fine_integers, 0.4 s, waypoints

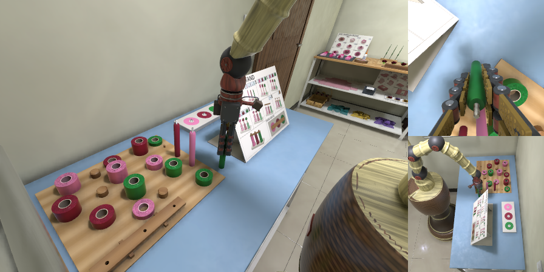R 510 -68 868, 0 0 -100, -52 86 0, 19. Base. Camera 288 416 1262, 44 -70 -55, -83 -56 5
51008,-6796,86844,8429,-30235,-18,1874,0,0,0

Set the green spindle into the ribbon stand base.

51740,-6878,89479,8559,-30187,-26,1133,-7,-6,-1
